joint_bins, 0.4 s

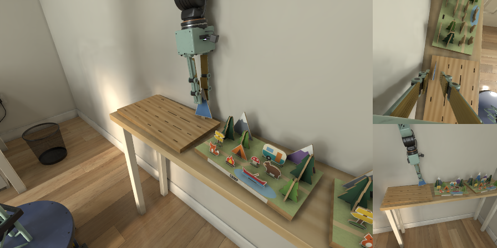R joints -36 61 94 -27 23 91, 757 451 875, 16 -10 -98, -51 -86 0, 36. Torso joints 307. Camera 844 -232 1184, -18 82 -54, 98 21 0

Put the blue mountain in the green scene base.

128 128 128 128 128 128 0 128
